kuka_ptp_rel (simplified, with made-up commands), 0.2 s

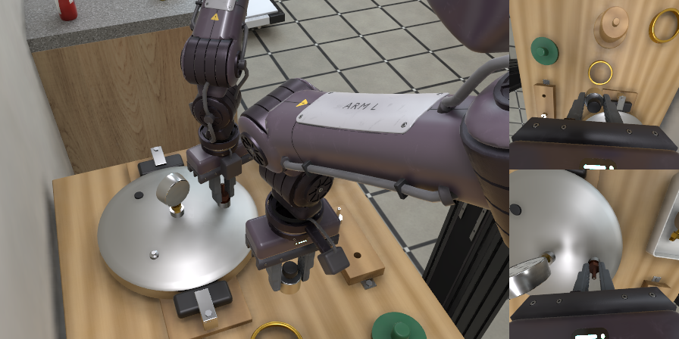R joints 78 5 -125 73 -51 -2 -138, 445 -19 87, 0 0 -100, -87 -50 0, 17. L joints 90 55 -125 117 -58 -15 -105, 358 236 181, 0 0 -100, 96 29 0, 33. Torso joints 945. Base. Camera 437 628 779, -6 -71 -70, -100 8 0

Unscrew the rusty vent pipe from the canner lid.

R: PTP_REL {A1 -0.03, A2 0.05, A3 0.06, A4 0.02, A5 -0.01, A6 -0.02, A7 0.14}
R: GRIP(30.7)
L: GRIP(0.0)
